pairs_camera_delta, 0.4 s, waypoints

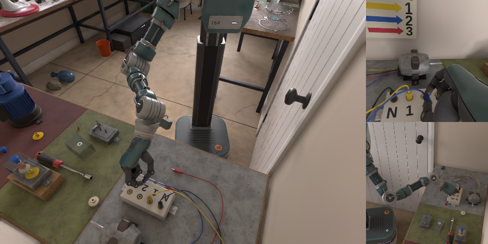R -117 184 615, 26 91 31, -76 39 -52, 1, tips 14 34 106, 19 56 109, 7 45 62, -11 43 55, -22 42 51. Base. Camera 655, 2 -67 -74

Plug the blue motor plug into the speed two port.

position x=-9 y=+19 z=-12 rotation rx=-8.9 ry=+13.4 rz=-8.7 grip=-1 thumb thumb_x=+3 thumb_y=+9 thumb_z=-5 index index_x=+2 index_y=-13 index_z=-9 middle middle_x=+0 middle_y=+1 middle_z=-1 ring ring_x=+0 ring_y=+0 ring_z=+0 little little_x=+0 little_y=+0 little_z=+0
